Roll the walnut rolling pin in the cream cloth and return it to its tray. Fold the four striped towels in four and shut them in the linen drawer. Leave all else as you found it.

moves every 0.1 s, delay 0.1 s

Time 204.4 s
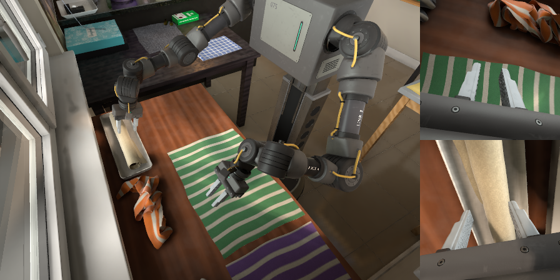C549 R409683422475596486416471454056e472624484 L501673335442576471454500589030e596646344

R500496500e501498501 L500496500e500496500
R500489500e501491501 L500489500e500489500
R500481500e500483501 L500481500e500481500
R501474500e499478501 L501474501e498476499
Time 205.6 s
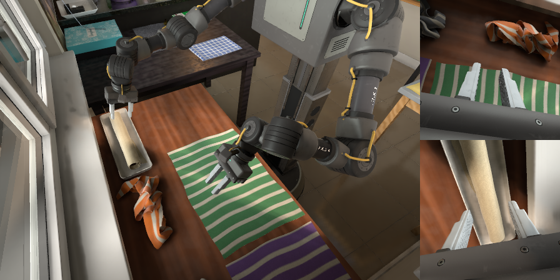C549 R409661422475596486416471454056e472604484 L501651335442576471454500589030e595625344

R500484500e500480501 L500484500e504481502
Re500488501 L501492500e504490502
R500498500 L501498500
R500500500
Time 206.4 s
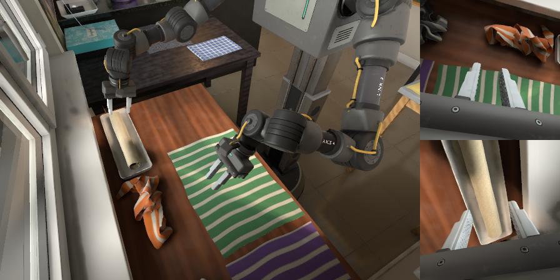C549 R409656422475596486416471454056e472597484 L501646335443576471454500589030e596618344

R502501500498505500500 L501501498501500499500e499494495
R504503499497508499497 L502505496501500497500e500491492
R506504498496509498500 L503508493502500497500e502490491
R509505496496511498500 L504511491502500497500e505491492
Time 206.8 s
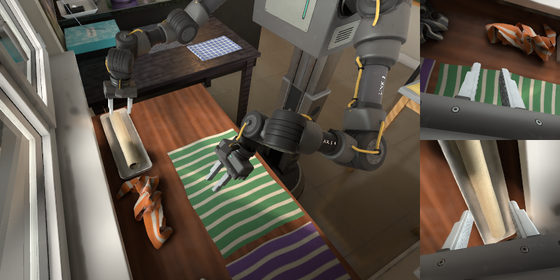C549 R410656422474595485413470461056e473599484 L501647334444578471454500589030e596617343

R512507495496512498497 L506514488502500496500e506489490
R515509494495513498496 L506515486502499496500e506489490
R516510494494514497500 L507518484502499496500
R518511493494514497497 L507520484502500496500
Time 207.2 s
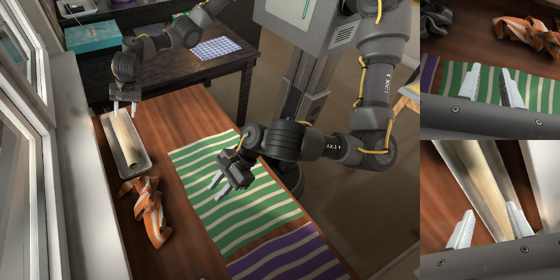C549 R415659420474595483407471478049e477604485 L503652329449582473454500589030e598613339

R519511492494515497500 L507521483502500495500
R519512492495515497500 L507521483503500495500
R520513492494515497500 L507522483503499495500
R520513491494515498496 L507522484502499495500
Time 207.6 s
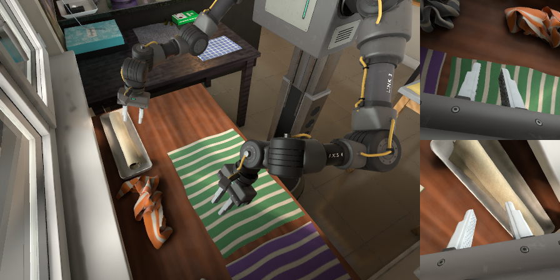C549 R423664417475595481403475501046e483612485 L506661322454586476454500589030e599612338

R520514492494515498500 L506521485502500495500
R520513492494515497500 L505520485502500496497
R520514492494515497500 L504519486502499496500
R519513491495515497496 L504517488502499495500
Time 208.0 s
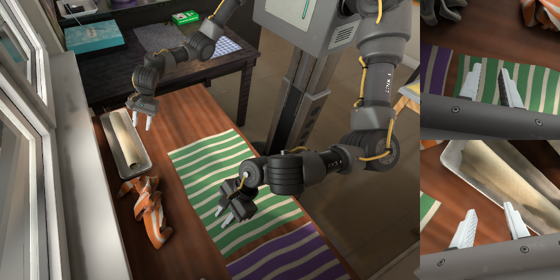C549 R430669414474594479405478520042e490619485 L508669317459589479453500588028e598612338

R519514490496515497500 L503516490503500495500
R520515490497516497500 L502516491503500495500
R523516489497516497500 L501517490503500495500
R525517488497517497496 L501516490502500495500
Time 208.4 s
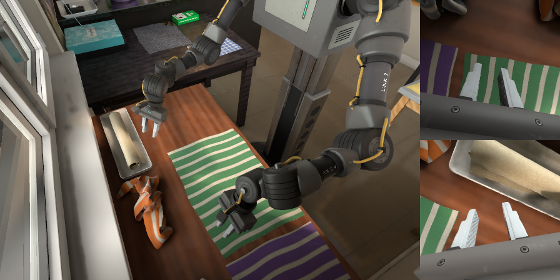C549 R439675410473594479412485544038e496624484 L509677312467593482453500588027e594611338

R525518487497517497500 L501517490502500495500
R525519487497517497500 L500517491503500495500
R525519487497517497500 L500516491503500494500
R522518488497516497496 L500515491502500494500
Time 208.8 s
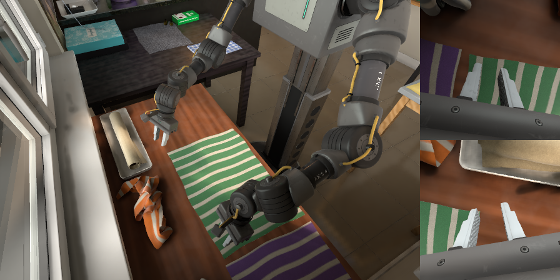C549 R449683404473594482424491565034e502626482 L509684307473595486453500588027e587609339

R520517489497516497500 L499514493502500495500
R516516491497515497500 L499513494502499496500
R512514493497514497500 L499512496502499496500
R508513495498511498500 L498512498
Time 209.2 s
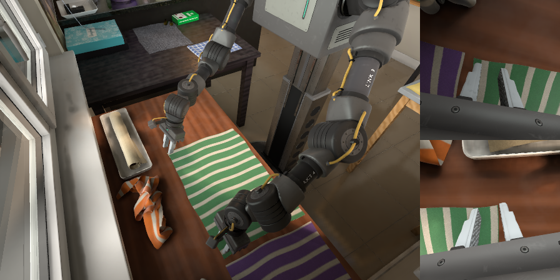C549 R456689400473595484440497580030e507626478 L509690305480597489452500588027e577606341

R503511496499508499500 L498510498
R501510497499506500497 L498510499
R499509497499505500500 L499509498
R499508497499504500500 L499508500
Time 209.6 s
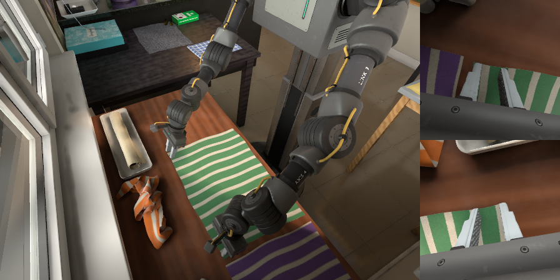C549 R458694399473595485449499586030e509625474 L508694304481598490452500588027e571604343

R498505498499503500500 L499506499
R499504499 L499504500
R499501500500501500500
R500500500
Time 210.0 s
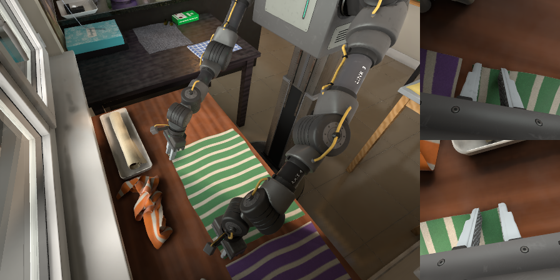C549 R457696398472595485452500588027e509623471 L508696304481598490452500588027e568604344

hold
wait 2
R500501500 L500501500
R499502500 L499502500
R499502500 L499502500
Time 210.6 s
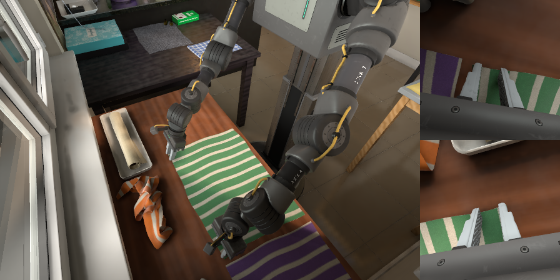C549 R457697398472595486453500588027e509623471 L508697304481598490452500588027e568604345

R499502500 L499502500
R499503500 L500503499
R499503500500500499496 L499503499500500500496
R500503499 L499503500
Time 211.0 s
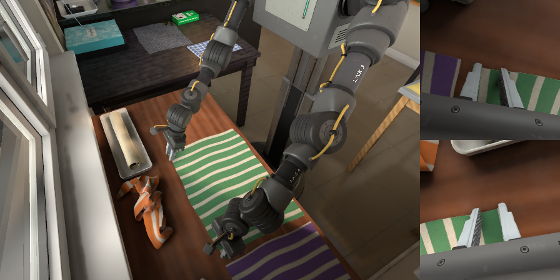C549 R457697398472595485453500588027e508622470 L508697304481598490452500588027e566603345

R500503498500500500490 L499503501500500499490
R501503498 L499504502500500499496
R501504498500500500497 L500504502500500500497
R501504498 L499504503
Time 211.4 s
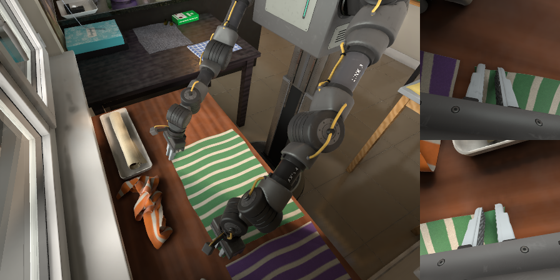C549 R457697397472595485453500588015e508621470 L507697304482598490452500588018e565603346

R501504498500500500496 L500504502500500500494
R501503498 L499504502
R501504499501500499497 L500504502500500499497
R501504499 L499504503
